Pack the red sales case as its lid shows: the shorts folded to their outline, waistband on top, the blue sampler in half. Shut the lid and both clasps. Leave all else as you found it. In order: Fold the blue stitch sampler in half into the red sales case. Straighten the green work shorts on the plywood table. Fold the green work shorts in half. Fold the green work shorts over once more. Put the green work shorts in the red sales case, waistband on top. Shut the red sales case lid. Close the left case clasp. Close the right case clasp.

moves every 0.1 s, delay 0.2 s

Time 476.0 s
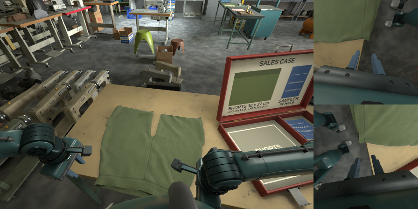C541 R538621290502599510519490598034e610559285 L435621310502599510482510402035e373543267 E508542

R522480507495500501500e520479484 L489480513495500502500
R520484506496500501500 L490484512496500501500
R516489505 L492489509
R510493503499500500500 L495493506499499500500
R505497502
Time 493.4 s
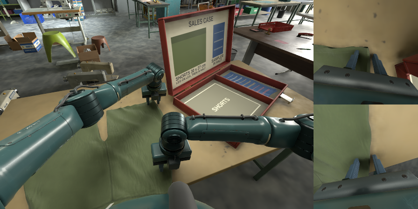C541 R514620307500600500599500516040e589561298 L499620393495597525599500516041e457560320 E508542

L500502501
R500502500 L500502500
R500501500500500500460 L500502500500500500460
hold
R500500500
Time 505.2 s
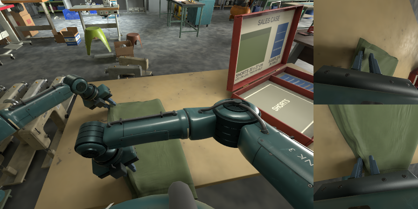C541 R482615302523597510590475536021e544555303 L449614382532585541582453533020e395567294 E508542

R493493497500498501506 L486492497499498500500
R497491498500497501500 L488490497500497501500
R498490498499497501500 L489489496499497502503
R498488498499497502500e502492502 L490487496499497503500
R499486499499497503503 L491484497498498503500
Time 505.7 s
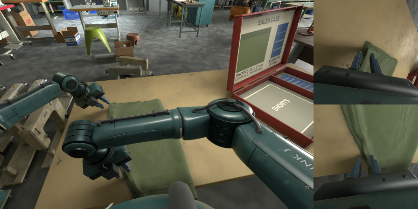C541 R478611301522597510589476540027e540553303 L442610381530585542581453536025e391565291 E508542

R499485499499498503500 L492483496498498504500
R499485500498498503500 L494483496498498504500
R500488500 L496487497498498504500
R500492500499499501500 L498491499
L500496499499500501500
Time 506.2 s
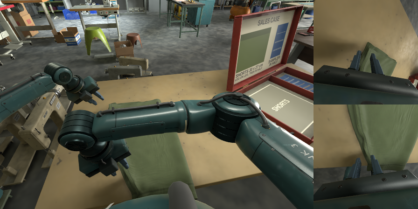C541 R477604300517598508588481544030e543550304 L438602378523588541582460541028e389561291 E508542

R500499500
hold
L500500500
L500500500500500500503
R500499500500501501500 L500499499
R501497500500502501503 L499499497500501501500
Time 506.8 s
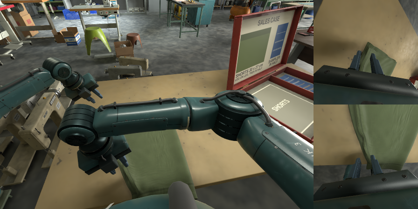C541 R477602300516598508587483545030e543550304 L437600378521590540582462542028e389560291 E508542

R503495500499503502500e505496502 L499498495500502502500
R505492500499505503504e511491504 L498497492500503502500
R507489500499507505500 L497495490499504502500
R508487500498508506503 L497493487499505503500
R511486501498510506500 L498492485499506504500
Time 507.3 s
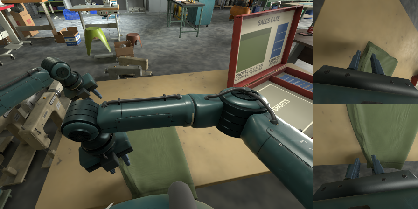C541 R478600300513599506590486541035e546547305 L437599376520590539584464540031e388559290 E508542

R514487501497510506500 L497492484499506504500
R516488502498509506500 L496492484499507504500
R518489503498507505500 L496493484499507504503
R520490503499504503500 L497493484499506504500
R521490503500502501503 L496492483499506505500
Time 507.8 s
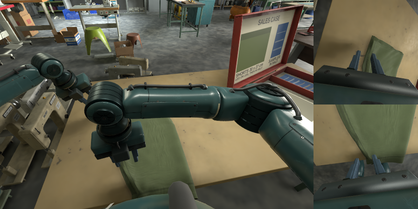C541 R484593301502600501597498526038e558547306 L435594368518592536590471531031e384555286 E508542

R523490504 L496492483499507505500
R526490505e525488499 L496492483499507504500e493490490
R528491505e528487497 L497492484499507504500e493489491
R529492505e529491496 L496493484499506504503
R531493506 L496493484499506504500
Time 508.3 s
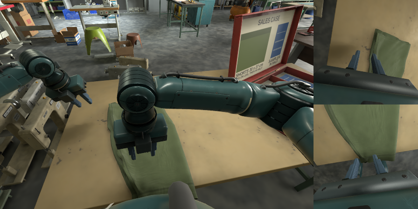C541 R496587302499600501598500522041e571545306 L433590359514594532596479520034e380552282 E508542

R533492507 L496492484499507504500
R534492507e533486490 L497491484499507504500
R536493507e535482487 L497492483499506504500e496490492
R538493507 L496492483499506505500
R540494507 L496493483499507505500
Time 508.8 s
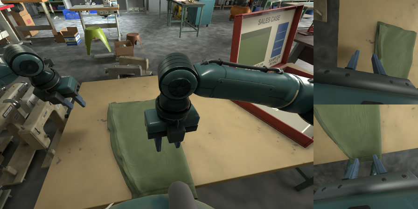C541 R513582306499600501598500522041e588540302 L431586350511595530599486508037e377547277 E508542

R542496508 L496493484499507504500
R542496509 L496492484499506504503
R541497508 L497492485499506504500
R539498508500500499500 L497493486499506504500
R533499507 L497495489499504503500
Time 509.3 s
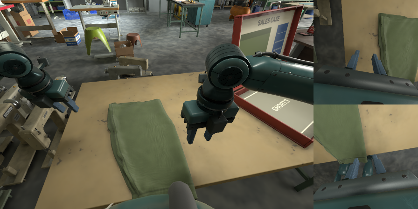C541 R535580310499600501598501522041e607538292 L428582341506596527600495496040e375543272 E508542

R527499506 L497496491499503502500
R518499504 L499497494500502501500
R511500502 L500499497500502501500
R505500501 L499500499
hold
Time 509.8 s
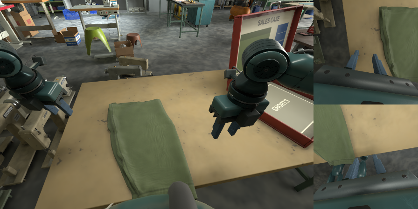C541 R551580313500600500598500522041e618539282 L427580336503596526599499489040e373541269 E508542

L500500500
hold
hold
B495497504
B486492510
B475486517
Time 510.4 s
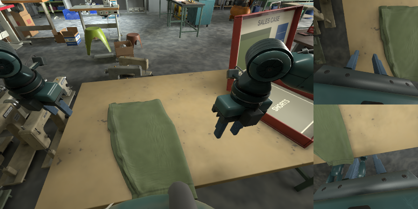C541 R552580313500600500598500522041e619539281 L427580335503597526599500488040e373541269 E508542

B466481524
B458477530
B451473535
B446470538
B443468540
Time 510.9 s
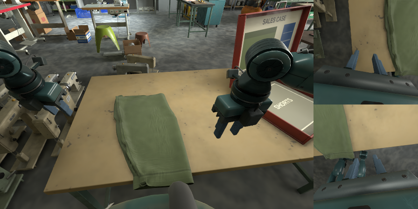C541 R552580313500600500598500522041e619539280 L427580335503597526599500488040e374541264 E508542

B442467541
B443467541
B445469540
B449472537
B455475532
